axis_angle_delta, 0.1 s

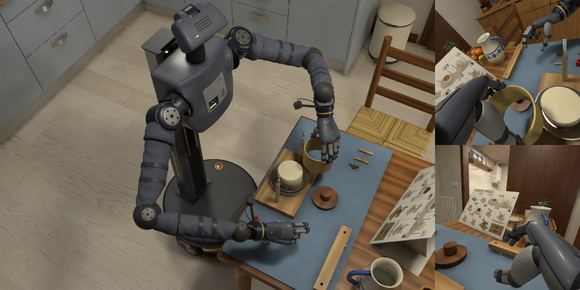R 585 -193 892, 24 67 -70, 88 16 45, 54, tips 15 12 124, 23 81 125, 6 81 125, -10 40 66, -21 39 59. L 518 86 978, -8 -9 -99, -76 65 0, 96, tips 15 16 121, 21 -108 123, 4 -108 124, -13 -103 122, -27 -99 105. Base. Camera 842 -858 2295, -40 46 -79, 81 57 -8

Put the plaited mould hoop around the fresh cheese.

right position: 0.0 0.0 0.0; thumb: 0.0 0.0 0.0; index: 0.0 0.0 0.0; middle: 0.0 0.0 0.0; ring: 0.0 0.0 0.1; little: 0.0 0.0 0.0
left position: -2.6 -4.3 0.9; rotation: -0.85 -0.39 -0.35 0.2; gripper: 9.4; thumb: 0.0 -3.0 0.6; index: -0.1 1.4 0.4; middle: 0.1 0.6 0.1; ring: 0.1 0.4 0.1; little: -0.1 -0.3 -0.2
